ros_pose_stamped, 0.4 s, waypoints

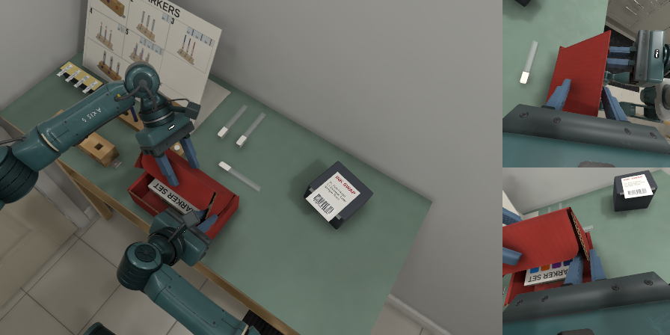R 538 -12 125, 80 -2 -59, -4 -100 -1, 14. L 578 83 165, -23 -57 -79, -96 2 27, 57. Base. Camera 336 -211 869, 42 23 -88, 57 -82 6
right_pose: {position: {x: 0.5378, y: -0.0119, z: 0.1248}, orientation: {x: 0.893, y: -0.019, z: 0.450, w: 0.003}}
right_gripper: {position: 0.0143}
left_pose: {position: {x: 0.5783, y: 0.0826, z: 0.1652}, orientation: {x: 0.691, y: -0.645, z: 0.116, w: 0.305}}
left_gripper: {position: 0.0574}
base: {forward: 0.0000, left: 0.0000, turn_left: 0.000}

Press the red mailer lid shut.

right_pose: {position: {x: 0.5240, y: -0.0111, z: 0.1276}, orientation: {x: 0.892, y: -0.019, z: 0.451, w: 0.002}}
right_gripper: {position: 0.0142}
left_pose: {position: {x: 0.5783, y: 0.0825, z: 0.1632}, orientation: {x: 0.692, y: -0.644, z: 0.115, w: 0.305}}
left_gripper: {position: 0.0544}
base: {forward: 0.0001, left: 0.0000, turn_left: 0.000}
